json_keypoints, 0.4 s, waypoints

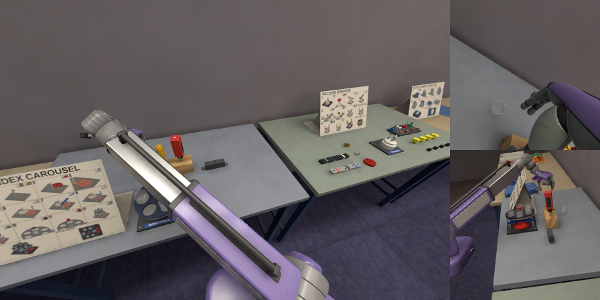R 577 532 192, 0 0 -100, 100 -3 0, 60, tips 15 10 122, 24 85 123, 6 85 123, -9 31 78, -18 32 70. Base. Camera 39 167 644, 74 -6 -67, -8 -100 0
{"arm": {"points": [577.4, 531.9, 312.3, 536.9, 533.0, 192.3, 617.4, 530.4, 192.2], "thumb": [15.2, 9.8, 122.2], "index": [24.2, 85.4, 123.2], "middle": [6.5, 85.1, 123.0], "ring": [-8.6, 31.4, 78.2], "little": [-18.0, 32.1, 69.8]}, "base": [0.0, 0.0, 0.000]}

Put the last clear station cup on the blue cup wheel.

{"arm": {"points": [642.9, 549.9, 297.9, 603.0, 554.0, 177.8, 683.0, 547.4, 177.9], "thumb": [15.4, 10.0, 122.2], "middle": [6.5, 85.3, 123.0], "ring": [-8.6, 31.3, 77.7], "little": [-17.8, 32.6, 69.7]}}
